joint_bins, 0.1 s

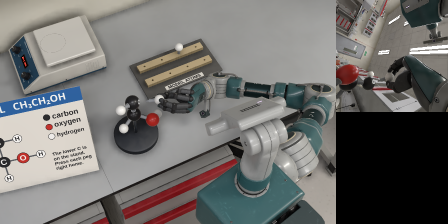R joints 38 58 -55 101 5 61 -12, 479 -62 219, 57 79 23, -80 46 39, 22, tips 14 27 124, 24 64 126, 6 64 125, -10 42 57, -21 41 52. Torso joints 742. Camera -275 477 1528, 45 -33 -83, -61 -79 -1

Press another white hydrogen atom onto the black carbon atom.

130 126 127 125 126 133 129 19 128 128 128 128 128 128 128 128 128 128 128 128 128 128 128 128
